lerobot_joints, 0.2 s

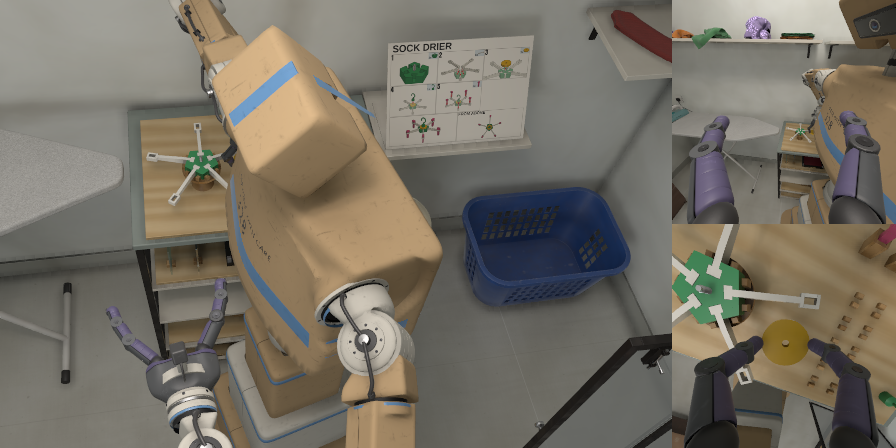R joints -4 85 -116 120 41 -41 -117, -68 -500 127, 2 -21 -98, -99 -11 1, 52, tips 0 -33 146, 0 36 146. L joints 62 67 -33 127 -28 45 -169, 275 127 672, -12 -99 -7, -99 12 6, 126, tips 0 75 146, 0 -74 147. Torso joints 726. Base. Camera 343 622 1567, -31 -48 -82, -90 42 9
{"right_j1.pos": -4.3, "right_j2.pos": 85.5, "right_j3.pos": -116.1, "right_j4.pos": 119.7, "right_j5.pos": 41.3, "right_j6.pos": -40.8, "right_j7.pos": -117.1, "right_grip.pos": 41, "right_thumb_x.pos": 0.0, "right_thumb_y.pos": -32.7, "right_thumb_z.pos": 146.1, "right_index_x.pos": 0.0, "right_index_y.pos": 36.0, "right_index_z.pos": 146.4, "left_j1.pos": 61.6, "left_j2.pos": 66.9, "left_j3.pos": -33.1, "left_j4.pos": 126.8, "left_j5.pos": -28.1, "left_j6.pos": 44.9, "left_j7.pos": -168.6, "left_grip.pos": 100, "left_thumb_x.pos": 0.0, "left_thumb_y.pos": 74.6, "left_thumb_z.pos": 146.0, "left_index_x.pos": 0.0, "left_index_y.pos": -74.1, "left_index_z.pos": 146.5, "t1.pos": 726.3, "forward.pos": 0.0, "left.pos": 0.0, "turn_left.pos": 0.0}

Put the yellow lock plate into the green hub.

{"right_j1.pos": -0.5, "right_j2.pos": 94.1, "right_j3.pos": -112.0, "right_j4.pos": 123.2, "right_j5.pos": 32.5, "right_j6.pos": -36.6, "right_j7.pos": -123.2, "right_grip.pos": 30, "right_thumb_x.pos": 0.0, "right_thumb_y.pos": -22.8, "right_thumb_z.pos": 144.1, "right_index_x.pos": 0.0, "right_index_y.pos": 21.9, "right_index_z.pos": 144.3, "left_j1.pos": 61.6, "left_j2.pos": 66.9, "left_j3.pos": -33.1, "left_j4.pos": 126.8, "left_j5.pos": -28.2, "left_j6.pos": 44.9, "left_j7.pos": -168.6, "left_grip.pos": 100, "left_thumb_x.pos": 0.0, "left_thumb_y.pos": 74.6, "left_thumb_z.pos": 146.0, "left_index_x.pos": 0.0, "left_index_y.pos": -74.1, "left_index_z.pos": 146.5, "t1.pos": 726.3, "forward.pos": 0.0, "left.pos": 0.0, "turn_left.pos": 0.0}
